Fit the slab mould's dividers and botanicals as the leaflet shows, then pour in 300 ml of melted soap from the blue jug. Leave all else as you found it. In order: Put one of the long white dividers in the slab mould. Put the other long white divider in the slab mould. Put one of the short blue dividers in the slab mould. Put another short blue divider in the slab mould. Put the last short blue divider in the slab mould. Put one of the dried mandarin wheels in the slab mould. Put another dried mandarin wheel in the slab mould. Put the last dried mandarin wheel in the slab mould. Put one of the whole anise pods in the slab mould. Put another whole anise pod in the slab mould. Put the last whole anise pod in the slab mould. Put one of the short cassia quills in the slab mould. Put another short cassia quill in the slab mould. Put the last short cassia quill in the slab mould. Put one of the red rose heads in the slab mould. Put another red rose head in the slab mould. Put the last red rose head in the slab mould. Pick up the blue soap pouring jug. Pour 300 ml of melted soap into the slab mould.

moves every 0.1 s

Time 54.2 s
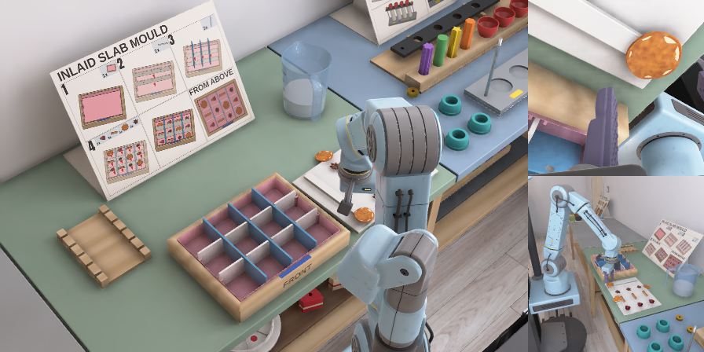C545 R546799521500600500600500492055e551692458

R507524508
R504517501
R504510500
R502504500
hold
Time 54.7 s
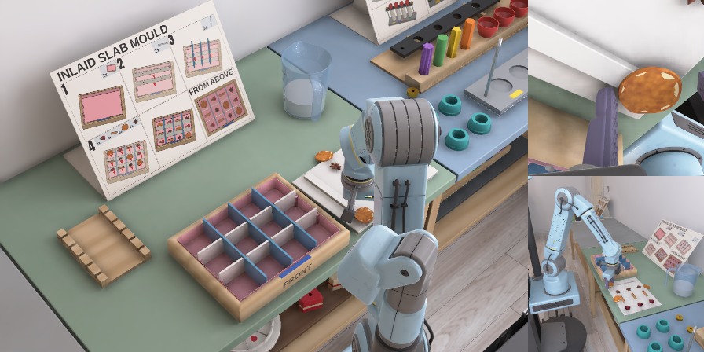C545 R548805522499600500600501493055e551695465

R502503500499500500483
hold
hold
hold
hold
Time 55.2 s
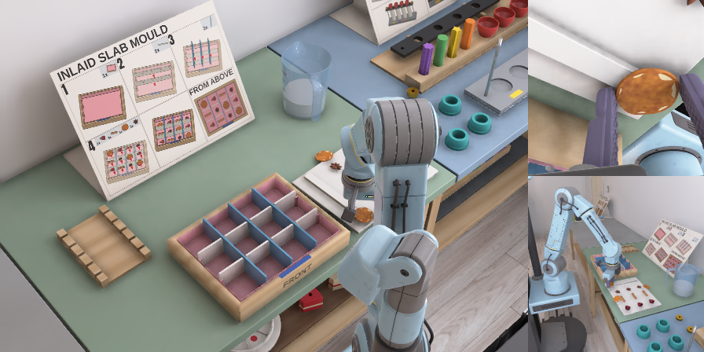C545 R548805522499600500600501493043e551695465

R501503500500501499492
hold
hold
R501494500
R500484499
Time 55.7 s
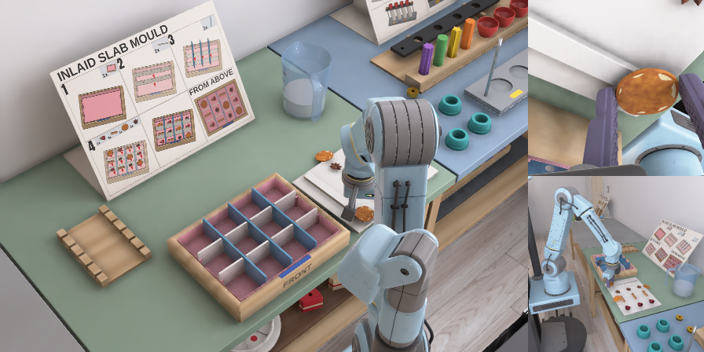C545 R548803522500600500600500492043e551694464

R492469497
R482462495
R468472491
R455485489
R449495488
